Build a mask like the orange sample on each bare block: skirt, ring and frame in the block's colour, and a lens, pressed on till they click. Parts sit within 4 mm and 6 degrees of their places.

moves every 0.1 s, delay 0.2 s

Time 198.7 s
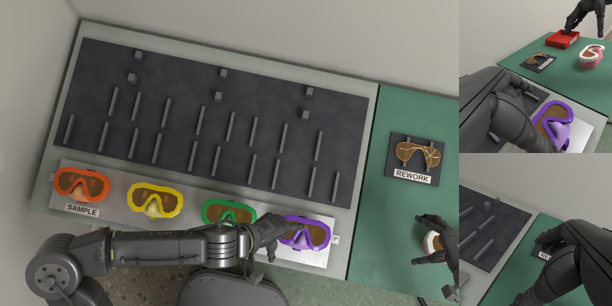C582 R608739234455589508519500598081t512491604i518587605m503588606r490588602l477585588e636723136 L535738232542583463431503428061t512511603i513410604m505464562r492466555l482467549e424701224

hold
hold
hold
hold
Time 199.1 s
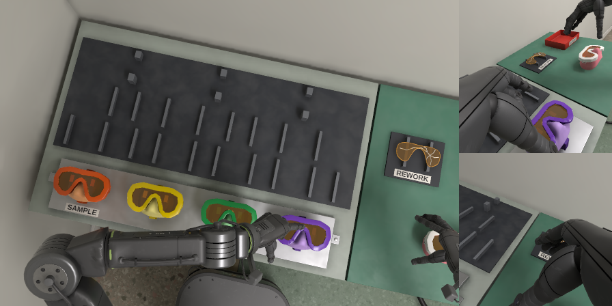C582 R608739234455589508519500598081t512491604i518587605m503588606r490588602l477585588e636723136 L534738232542583463430503428061t512511603i513410604m505464562r492466555l482467549e424701224

hold
hold
hold
hold
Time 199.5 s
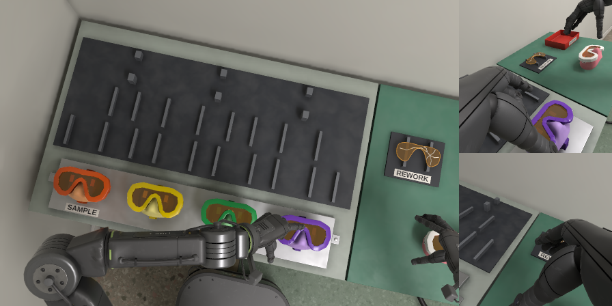C582 R608739234455589508519500598081t512491604i518587605m503588606r490588602l477585588e636723136 L534738232542583463430503428061t512511603i513410604m505464562r492466555l482467549e424701224

done
